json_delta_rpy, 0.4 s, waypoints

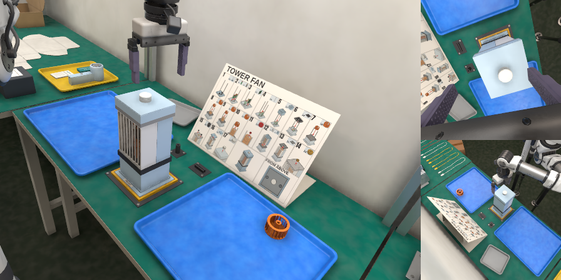R 552 -129 334, 2 0 -100, -94 34 -1, 110. Base. Camera 36 -550 607, 74 38 -56, 52 -84 13

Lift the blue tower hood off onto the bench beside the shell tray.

{"arm": {"position": {"x": -16.5, "y": 27.4, "z": -29.8}, "rotation": {"roll": -0.2, "pitch": 0.5, "yaw": 7.0}}, "base": {"forward": -0.2, "left": 0.1, "turn_left": 0.0}}
